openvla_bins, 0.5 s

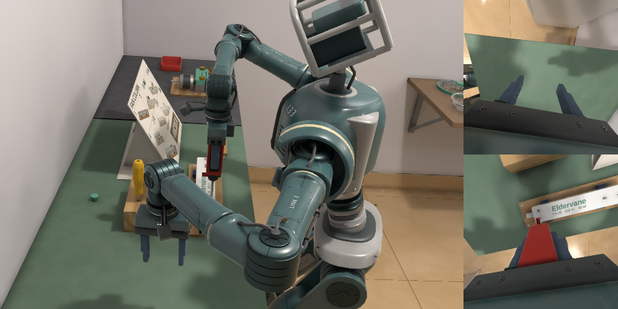R -45 14 1312, -7 87 48, -2 -49 87, 42. L -147 223 1062, -6 87 48, -99 -9 4, 66. Base. Camera 862, 8 -87 -49

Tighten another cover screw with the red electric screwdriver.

128 128 128 128 128 128 74 128 128 128 128 128 128 154 128 128 128
